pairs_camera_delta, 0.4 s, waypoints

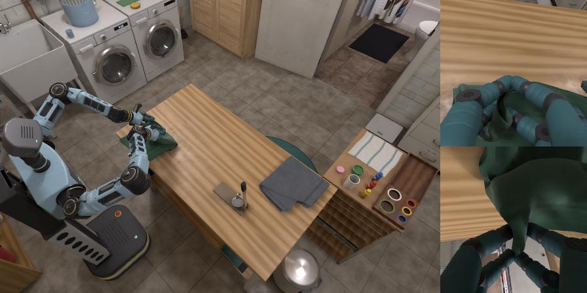R -332 -82 1469, 36 -12 92, -77 -60 22, 3, tips 19 0 130, 19 19 130, -19 5 132, -19 -5 132. L -402 -149 1513, 62 9 78, 63 53 -57, 0, tips 19 3 132, 19 -7 133, -19 -26 130, -19 -10 124. Base. Camera 1334, 1 -57 -82

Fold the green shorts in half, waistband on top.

R: position x=+3 y=-1 z=+4 rotation rx=-0.2 ry=-0.1 rz=+0.1 grip=-3 thumb thumb_x=-1 thumb_y=+22 thumb_z=-15 index index_x=+0 index_y=-36 index_z=-20 middle middle_x=+0 middle_y=-36 middle_z=-28 ring ring_x=+0 ring_y=+36 ring_z=-28 | L: position x=+2 y=-1 z=+3 rotation rx=-0.1 ry=-0.1 rz=+0.1 thumb thumb_x=+0 thumb_y=-26 thumb_z=-17 index index_x=+0 index_y=+40 index_z=-31 middle middle_x=+0 middle_y=+30 middle_z=-12 ring ring_x=+0 ring_y=-19 ring_z=-16 | base forward=+1 left=+0 turn_left=+0.0
